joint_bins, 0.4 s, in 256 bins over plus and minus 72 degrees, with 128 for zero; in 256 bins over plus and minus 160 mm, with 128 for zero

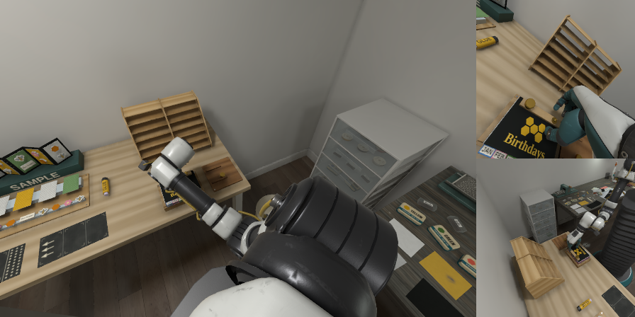R joints 14 9 99 -8 -80 28, 501 -330 101, 0 1 -100, 88 -48 0, 23, tips 15 20 124, 15 73 125, 6 43 74, -10 40 66, -21 39 59. Torso joints 459. Base. Head -55 48. Camera 37 -68 710, 39 -55 -74, -82 -58 0

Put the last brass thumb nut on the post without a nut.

120 146 136 159 133 110 30 128 133 127 128 123 128 128 128 128 129 128 127 128 128 128 128 128 128 128 128 128
